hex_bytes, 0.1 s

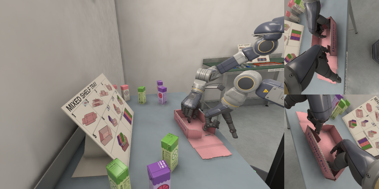R 233 395 606, -1 100 -1, -76 -1 -65, 18, tips 15 23 124, 15 70 126, 7 43 74, -10 40 66, -21 39 60. L 295 375 465, 7 96 -26, 61 -25 -75, 72, tips 15 12 123, 14 -107 123, 6 -43 75, -10 -40 66, -22 -39 59. Base. Camera 1293, -3 37 93, 100 7 0

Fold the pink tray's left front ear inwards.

800800800800800800BE97F780D7F880080080080080080080080080080080080083C7F27E77EF8158073CE80080080080C7FB7FE800800800800800800800800800800800800
